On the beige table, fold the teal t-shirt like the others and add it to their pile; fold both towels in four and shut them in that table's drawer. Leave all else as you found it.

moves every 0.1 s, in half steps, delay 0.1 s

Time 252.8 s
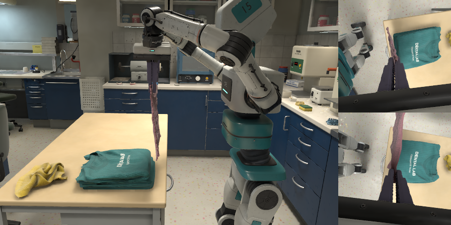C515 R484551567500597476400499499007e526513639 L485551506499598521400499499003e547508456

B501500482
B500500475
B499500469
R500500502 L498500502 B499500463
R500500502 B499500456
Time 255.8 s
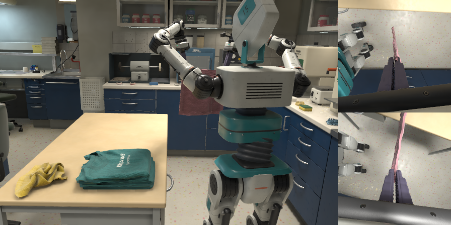C515 R591551680476597497485500599005e668513648 L530551670521598503485500599003e490508602

R498500499 L498500499 B500500469
B500500476
B500500483
R498500499 L499500498 B500500490
B501500496
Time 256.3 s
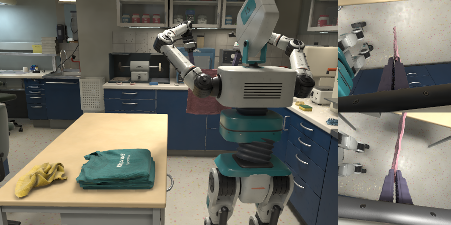C515 R600551680476597499493500600005e674513643 L539551676521598502493500600003e493508610

L498498500 B507500500
B517500501
B529500500
B540500500
B550500500
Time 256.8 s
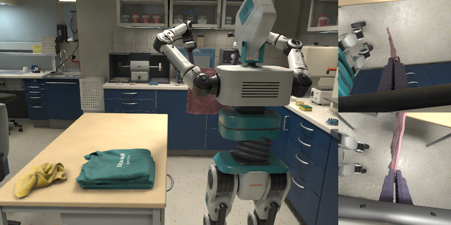C515 R599551691476597499494499600005e674513654 L538550687521598502494499600003e492508623

B557500500
B561500500
L500502502 B563500500
B564500500
B562500500
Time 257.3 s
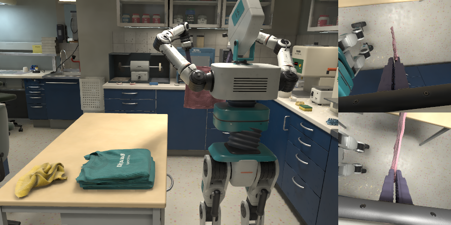C515 R597551722476597499494500600005e672513681 L536551718521598502494500600003e491508649

B558500500
B552500500
B544500500
B535500500
B524500500
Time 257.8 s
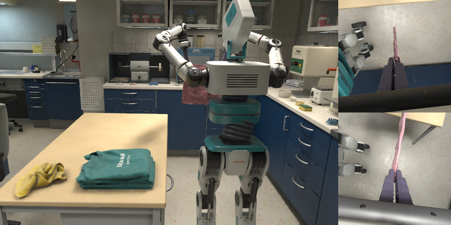C515 R596551751476597498494500600005e670513711 L534551747521598501494500600003e489509680

B512500500
B503500502
B501500506
B504500512
B507500520
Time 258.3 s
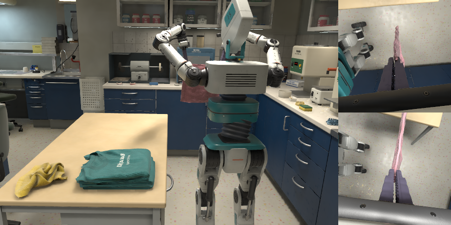C515 R594551755476597499492500600005e669513719 L533551751521598502492499600003e488508686

B510500527
R498500499 L498500499 B512500533
B514500539
L498500499 B516501545
R497500501 L498500499500498500500 B518501550
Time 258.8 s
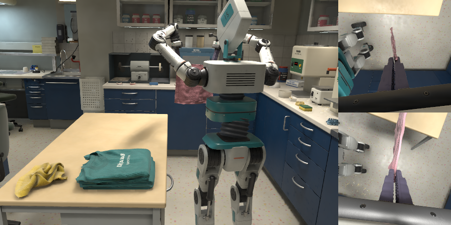C515 R576551761476597495478500598005e655513736 L516551748520598505479499598003e481509677

B520501556
B521501561
B522501565
B524502569
R498500499500498500500 L498500499 B525502573
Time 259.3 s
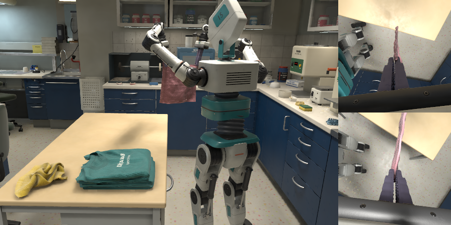C515 R548551765478597490458500591005e634513754 L493551739519598509458499591003e474509663

B526502576
B527502578
B528502580
B528502581
B529502582
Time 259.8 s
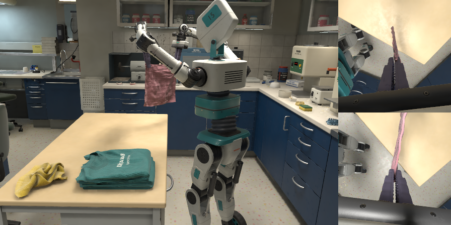C515 R509551759482597484433500574005e595513774 L464551718515598515433499574003e469509641

B529502583
B529502583
B528502582
B527502581
B527502579
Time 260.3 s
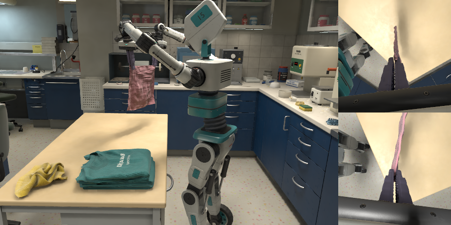C515 R472551741488597479413500549005e549513782 L442551688510598519413499549003e470509616

B527502576
B526502573
B524502570
B522501566
R502498500 B521501562
